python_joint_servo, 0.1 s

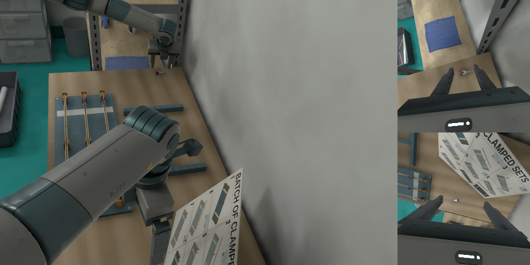R joints -6 96 -2 127 90 -80 37, 397 -494 302, 0 0 -100, 0 -100 0, 128. L joints 62 24 -79 49 -136 78 106, 767 394 50, 12 45 -89, 96 -28 -1, 62. Torso joints 863. Base. Camera 271 -829 917, 38 62 -69, 90 -41 14
right.servo_j([-0.107, 1.684, -0.029, 2.211, 1.579, -1.394, 0.644])
right.gripper.move(0.128)
left.servo_j([1.081, 0.424, -1.384, 0.849, -2.381, 1.368, 1.847])
left.gripper.move(0.062)
torso.move(0.863)
base.move(0.000, 0.000, 0.000)

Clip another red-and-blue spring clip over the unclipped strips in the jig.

left.servo_j([1.071, 0.416, -1.390, 0.835, -2.394, 1.342, 1.850])
